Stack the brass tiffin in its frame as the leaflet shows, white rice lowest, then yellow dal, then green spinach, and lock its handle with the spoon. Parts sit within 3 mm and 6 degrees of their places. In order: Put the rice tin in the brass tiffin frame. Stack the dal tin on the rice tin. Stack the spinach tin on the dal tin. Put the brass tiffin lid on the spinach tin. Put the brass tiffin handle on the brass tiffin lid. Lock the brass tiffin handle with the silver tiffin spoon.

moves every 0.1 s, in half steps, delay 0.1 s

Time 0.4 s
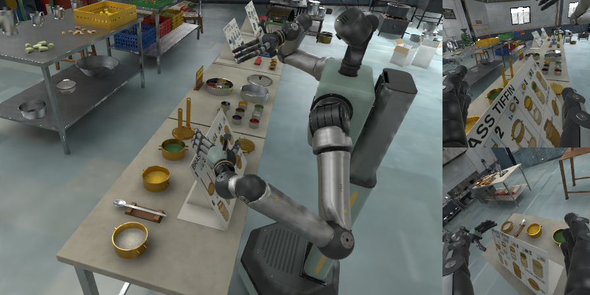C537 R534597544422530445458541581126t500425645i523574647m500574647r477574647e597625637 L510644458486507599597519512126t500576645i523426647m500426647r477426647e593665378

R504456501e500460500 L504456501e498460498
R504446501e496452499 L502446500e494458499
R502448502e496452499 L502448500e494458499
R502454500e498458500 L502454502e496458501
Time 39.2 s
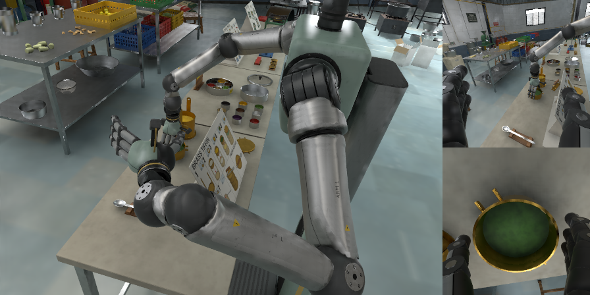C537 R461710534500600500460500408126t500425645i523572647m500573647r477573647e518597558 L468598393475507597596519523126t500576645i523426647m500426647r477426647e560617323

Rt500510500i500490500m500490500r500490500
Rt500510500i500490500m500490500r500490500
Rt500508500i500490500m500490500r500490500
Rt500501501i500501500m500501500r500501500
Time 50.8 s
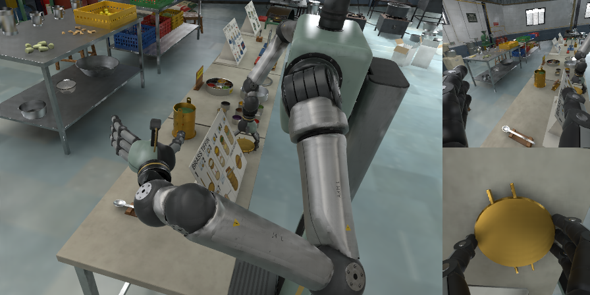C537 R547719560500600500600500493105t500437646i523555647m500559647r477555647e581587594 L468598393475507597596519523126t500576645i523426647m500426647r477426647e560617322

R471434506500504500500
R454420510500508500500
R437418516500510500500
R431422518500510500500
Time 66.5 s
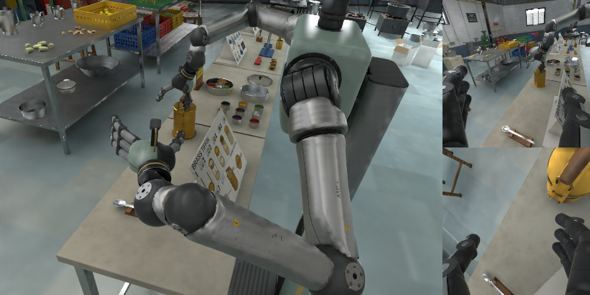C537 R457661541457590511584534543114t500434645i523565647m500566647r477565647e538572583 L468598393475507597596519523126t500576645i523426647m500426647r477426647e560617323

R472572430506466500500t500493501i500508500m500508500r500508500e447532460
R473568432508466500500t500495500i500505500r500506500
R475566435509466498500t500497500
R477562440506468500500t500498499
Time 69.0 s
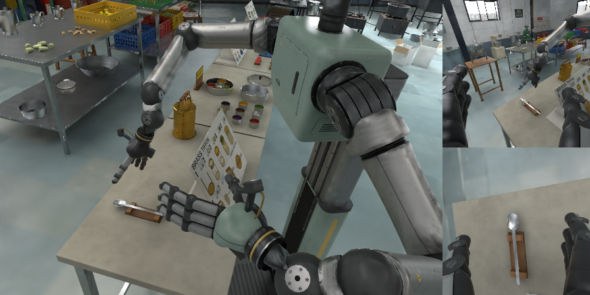C537 R430685454459590484524527593126t500424645i523574647m500574647r477574647e477584532 L502598349436507577577519562126t500576645i523426647m500426647r477426647e613617325

B500500515
hold
hold
hold
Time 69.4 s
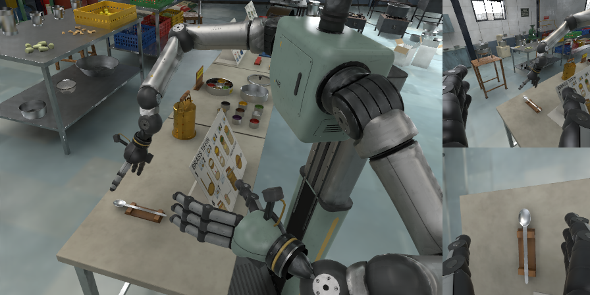C537 R430685448460590483520527594126t500424645i523574647m500574647r477574647e473584526 L506598346433507574574519565126t500576645i523426647m500426647r477426647e620617326

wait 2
Ri500501499
Ri500506497r500506497
Ri500514493r500514493
Ri500518490r500523487
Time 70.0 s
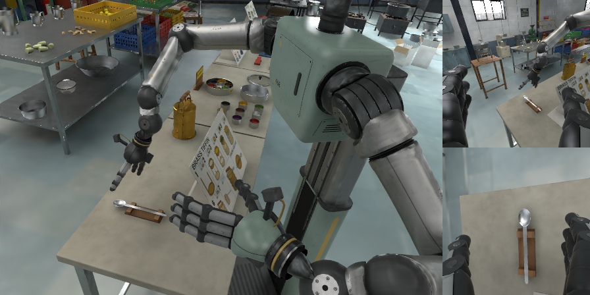C537 R430685448460590483520527594126t500424645i523575646m500574647r477575646e473584526 L506598346434507574574519565126t500576645i523426647m500426647r477426647e620617326

Ri500519489r500517490
Ri500516489r500511492
Ri500510492r500505496
Ri500505495r500504497
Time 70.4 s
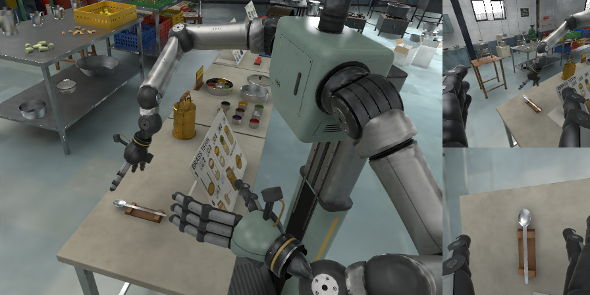C537 R430685448460590483520527594126t500424645i523599632m500574647r477597634e473584526 L506598346434507574574519564126t500576645i523426647m500426647r477426647e620617326

Rr500504497
R501504501501500499500t500503500m500497500r500504496
R503516500504500493500t500506500m500494500
R506532497505500486500t500509499m500491499
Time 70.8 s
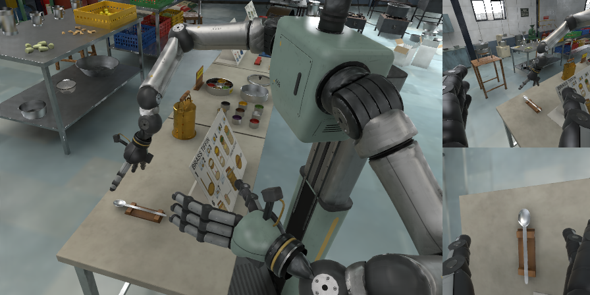C537 R430686448461590483521526594126t500426645i523598633m500572647r477601631e472585524 L506598346434507574574519564126t500576645i523426647m500426647r477426647e620617326

R508550494509500478500t500510499m500491499
R508564494513498471500t500510499m500490499
R510570493515498470500t500508500m500490500
R510570493515500470500t500507500m500490500
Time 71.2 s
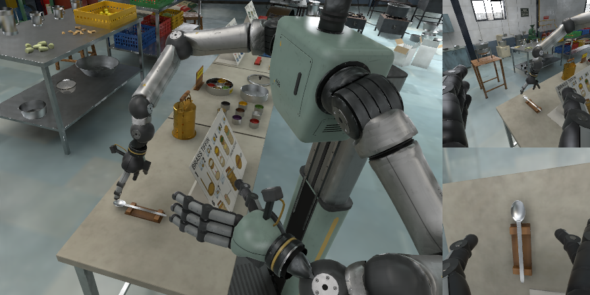C537 R431696446475596489523517596107t500437645i523598633m500561647r477602629e471589515 L506598346433507574574519565126t500576645i523426647m500426647r477426647e620617326

R510564493513500471500t500506500m500489500
R508552494509500476500t500507500m500489499
R506536497508500483500t500507500m500489495
R503522500505500491500t500508500m500489490
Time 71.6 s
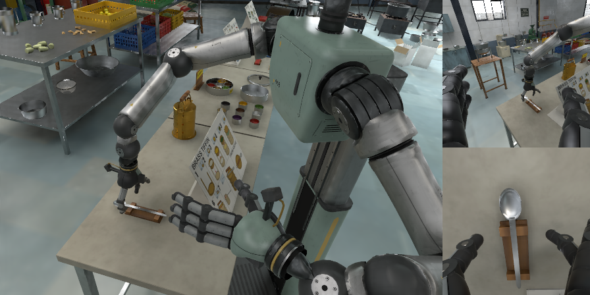C537 R433710444496600498525503597086t500444645i523598633m500548646r477602629e473597497 L506598346434507574574519565126t500576645i523426647m500426647r477426647e620617326

Rt500508500m500489487
R503500503500500500500t500509497m500490489
Rt500509493m500490493
Rt500509490m500490497
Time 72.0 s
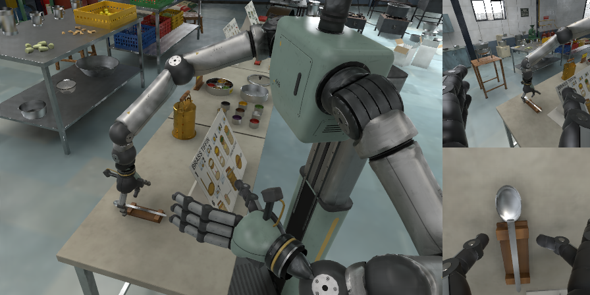C537 R433713444500600500525500597059t500454644i523598633m500531632r477602629e474599491 L506598346434507574574519564126t500576645i523426647m500426647r477426647e620617326

Rt500509488m500494499
Rt500509489m500495500
Rt500509493m500495500
Rt500508497
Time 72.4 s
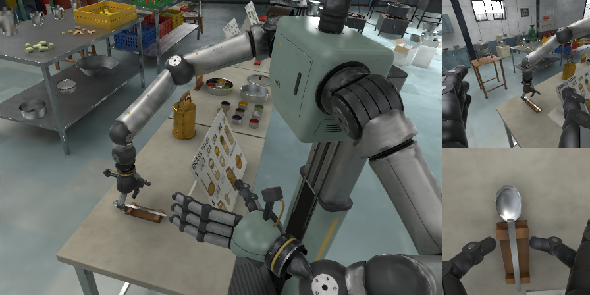C537 R433713444500600500525500597040t500466632i523598633m500524630r477602629e475599491 L506598346434507574574519565126t500576645i523426647m500426647r477426647e620617326

R500498503t500507500m500498500
Rt500506501
Rt500503500i500504496m500498499
R501502501t500499500m500500501
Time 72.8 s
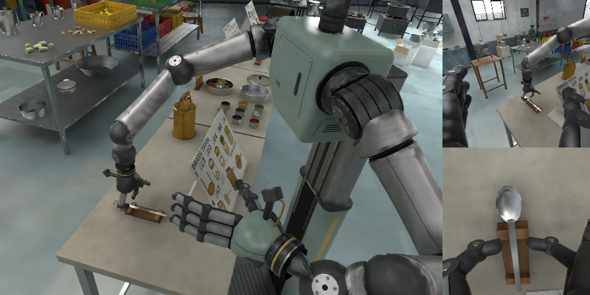C537 R433713444500600500525500597028t500474629i523598633m500520630r477602629e475599491 L506598346434507574574519565126t500576645i523426647m500426647r477426647e620617326

R500506500t500502500m500500501
R500508500500498500500t500504499i500504497m500495498r500499501
R499508501t500501500i500505496m500500499r500501500
R499508501t500502500m500501500
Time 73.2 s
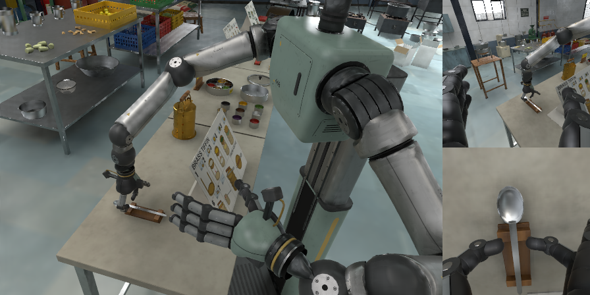C537 R433714444500600500525500597025t500476629i523598633m500519631r477602629e475600489 L506598346434507574574519565126t500576645i523426647m500426647r477426647e620617326

R501508501
R501508501
R503508503t500501500
R501506501
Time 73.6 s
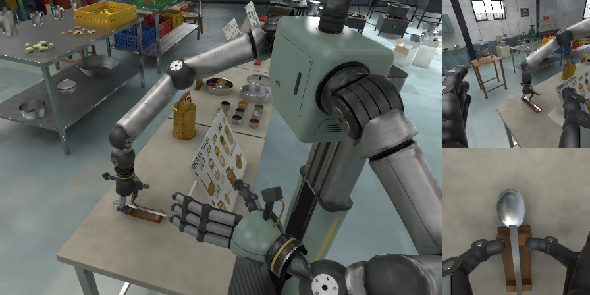C537 R433716444500600500524500597024t500477629i523602630m500520630r477602630e476602487 L506598346434507574574519565126t500576645i523426647m500426647r477426647e620617326

R500504503
hold
R503498503
hold
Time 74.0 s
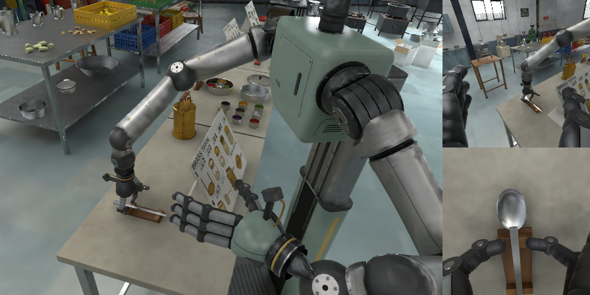C537 R432717443500600500524500597024t500478629i523602630m500520630r477601630e477603486 L506598346434507574574519565126t500576645i523426647m500426647r477426647e620617326

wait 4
R500498503
R496496504499500501500t500504500m500496500
R490496507t500505500m500495500
R488496507500500503500m500495500
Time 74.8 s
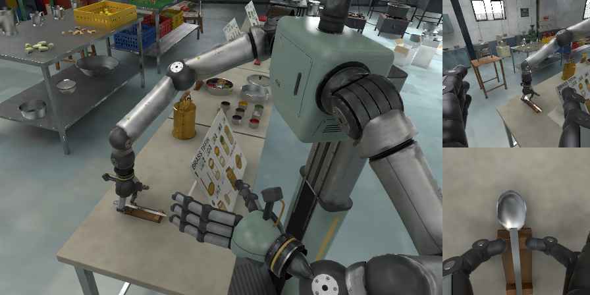C537 R431717444499600500524501597019t500481629i523602630m500517630r477601630e476602487 L506598346434507574574519565126t500576645i523426647m500426647r477426647e620617326

R490496505t500504500m500495500
R494498503t500503500m500495500
Rt500503500m500495500
R503498503t500504500m500495500
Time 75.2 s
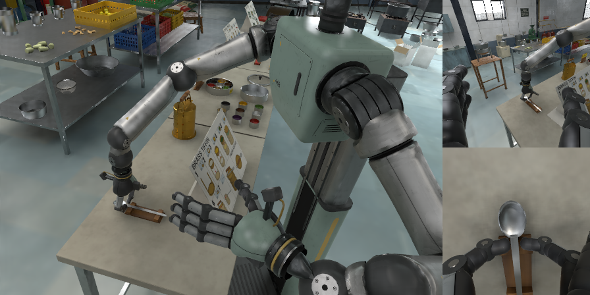C537 R429717444498600500524500597010t500484629i523602630m500512631r477601630e477602485 L506598346434507574574519565126t500576645i523426647m500426647r477426647e620617326

Rt500504500m500495500
Rt500504500m500495500
Rt500502500m500499500
Rt500502498i500500499m500495497r500500499
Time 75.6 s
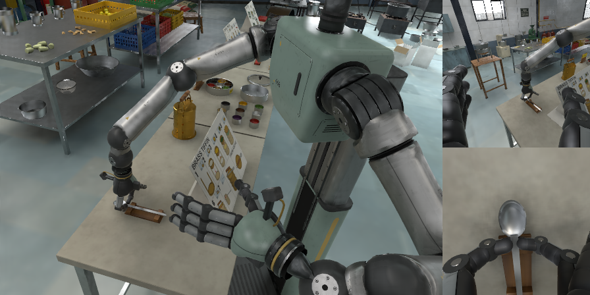C537 R429717444498600500524501597004t500487630i523602630m500508631r477601630e477602486 L506598346434507574574519564126t500576645i523426647m500426647r477426647e620617326

Rt500503497i500498501m500494496r500498501
Rt500504497i500497502m500493496r500498502
Rt500505497i500498501m500492496r500499501
Ri500499500m500492495r500499501
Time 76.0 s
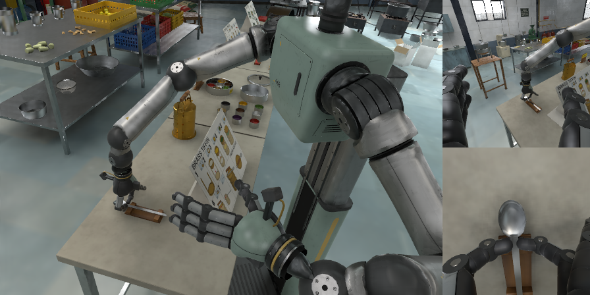C537 R429717444498600500524500597004t500486629i523595635m500508631r477597634e477602486 L506598346434507574574519565126t500576645i523426647m500426647r477426647e620617326

Rt500506497m500491495r500498502
Ri500501499m500490494r500497502
Rt500507496i500501499m500489494r500497502
Ri500501499m500488493r500496502
Rt500508495i500501499r500494504
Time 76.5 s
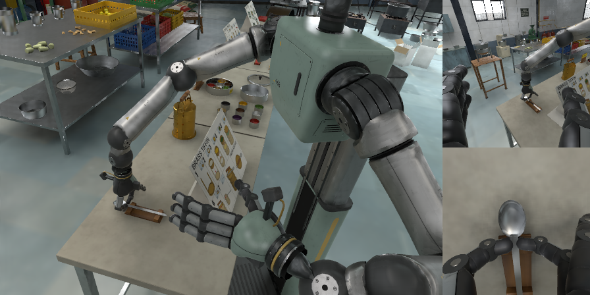C537 R429717444498600500524500597004t500487629i523590639m500508631r477594636e477602486 L506598346434507574574519565126t500576645i523426647m500426647r477426647e620617326

Ri500502499m500487492r500493504
Ri500502499r500493504
Rr500493504
Ri500501499r500493504
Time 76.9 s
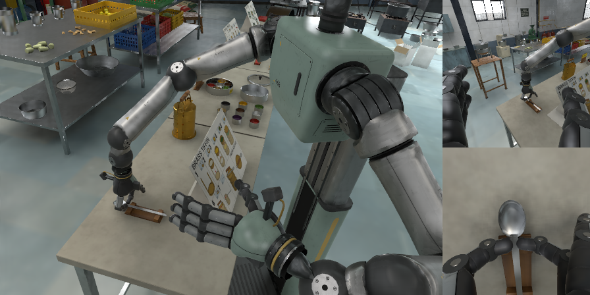C537 R429717444498600500524500597004t500486629i523589640m500508631r477585641e477602486 L506598346434507574574519565126t500576645i523426647m500426647r477426647e620617326

hold
hold
Ri500497502
hold
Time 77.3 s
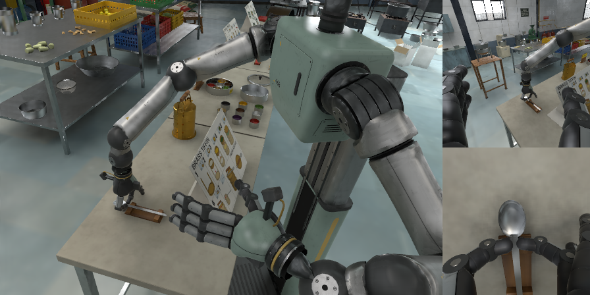C537 R429717444498600500524500597004t500486629i523589640m500508631r477580645e477602486 L506598346434507574574519565126t500576645i523426647m500426647r477426647e620617326

R502500504
hold
hold
R504476507500502500500
R510452512500504500500
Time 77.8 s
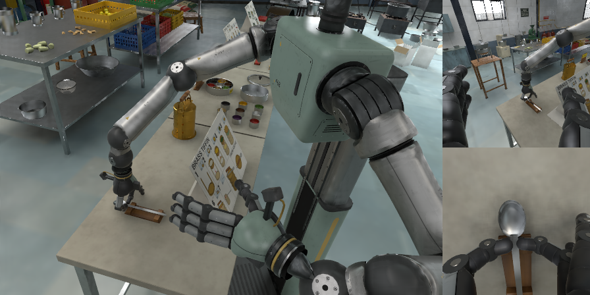C537 R429717444498600500524501597004t500486629i523586642m500508631r477579645e477602486 L506598346434507574574519565126t500576645i523426647m500426647r477426647e620617326

R524432528500508500500
R542426542499514499500
R553422555497518500500
R560426562500520500500
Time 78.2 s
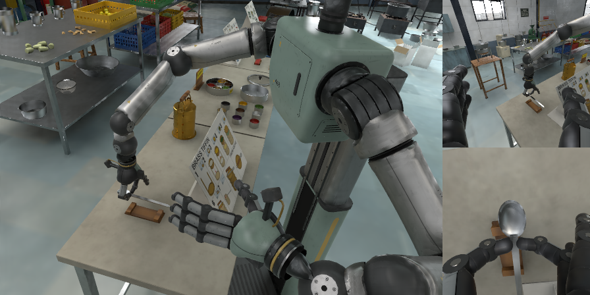C537 R434704450498600500530501595004t500486630i523586642m500508631r477579645e472594502 L506598346434507574574519564126t500576645i523426647m500426647r477426647e620617326

R562428563500522500500
R562426566499522499500
R560432570500522497500
R561436576501524499500
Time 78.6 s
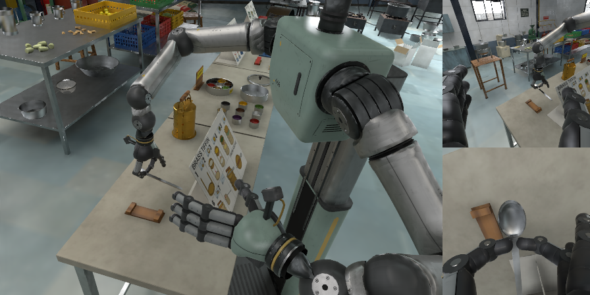C537 R447689463497600499545502589004t500486630i523586642m500508631r477579645e473586525 L506598346434507574574519564126t500576645i523426647m500426647r477426647e620617326

R559444583500524500500e531460590
R555450587499524499500e537454587
R551460592500524497500e547466588
R548468597500524497500e558474590
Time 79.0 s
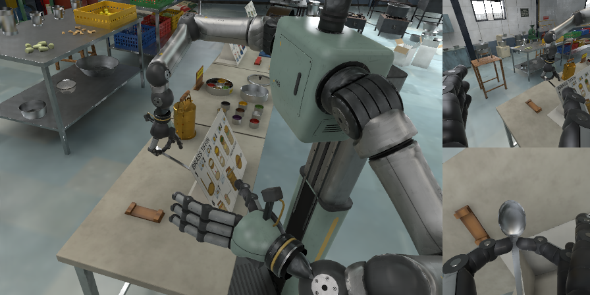C537 R461675482497600500562502579004t500486630i523586642m500508631r477579645e483575551 L506598346434507574574519564126t500576645i523426647m500426647r477426647e620617326

R544476602499522499500
R542484602500522500500
R539492605501522499500
R535496606501522499500
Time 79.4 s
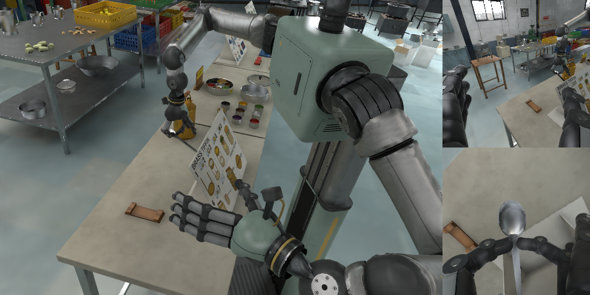C537 R469671502497600499573503568004t500486630i523586642m500508631r477579645e496573566 L506598346434507574574519564126t500576645i523426647m500426647r477426647e620617326

R532498609500522500500
R532498609500522500500
R532498606500520500500
R532500606500522500500
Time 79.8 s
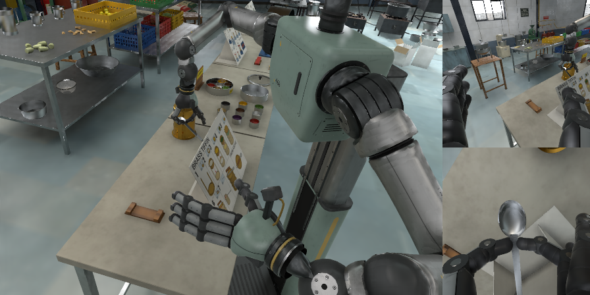C537 R476671525497600500583502555004t500486630i523586642m500508631r477579645e517572581 L506598346434507574574519564126t500576645i523426647m500426647r477426647e620617326

R533500608500522500500
R533498605500522500500
R532498606500522500500
R530498605500522500500e582496509
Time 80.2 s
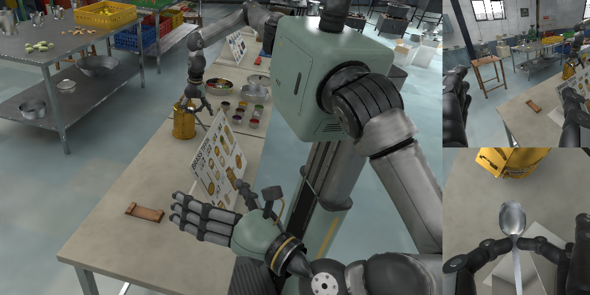C537 R483671549497600500591502541004t500486630i523586642m500508631r477579645e540570588 L506597346434507574574519564126t500576645i523426647m500426647r477426647e620617326

R533500608500522500500e575498505
R532500604500520500500e565496501
R530498608500522500500e555494500
R529500609500522500500e544496500
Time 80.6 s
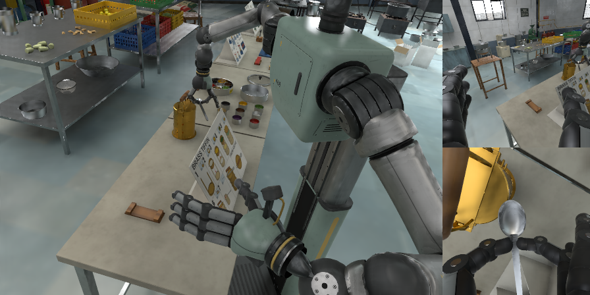C537 R490671572497600500597503525004t500486630i523586642m500508631r477579645e556569590 L506597346434507574574519564126t500576645i523426647m500426647r477426647e619617326

R522502611501522501500e530498498
R515504610501522501500e511498497
R508506612500524500500e493500502
R499508609500522500500e475502504
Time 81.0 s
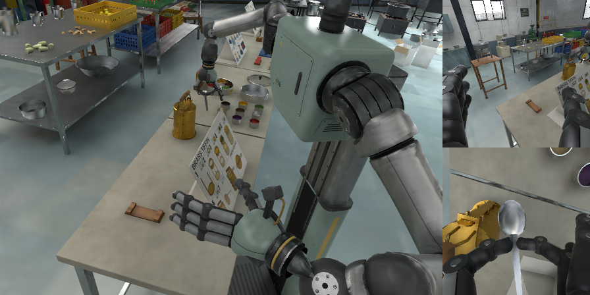C537 R494672596497600500600503509004t500486630i523586642m500508631r477579645e563568589 L506597346434507574574519564126t500576645i523426647m500426647r477426647e620617326

R492510611500522500500e458506501
R485510609500522500500e439506501
R481512608501522499500e421510494
R478516605503522500500
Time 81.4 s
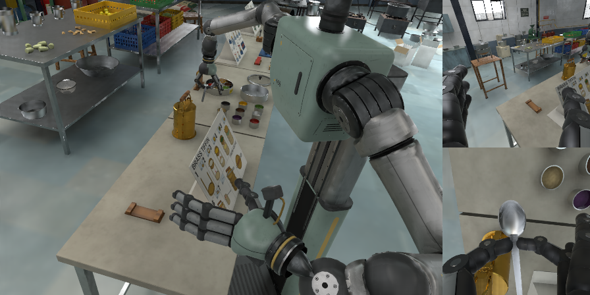C537 R493675623497600499599503490004t500486630i523586642m500508631r477579645e549570589 L506597347434507574574519564126t500576645i523426647m500426647r477426647e620617326

R475518586501522501500
R474522563501520501500
R477518525503512500500
R487512491503506500500
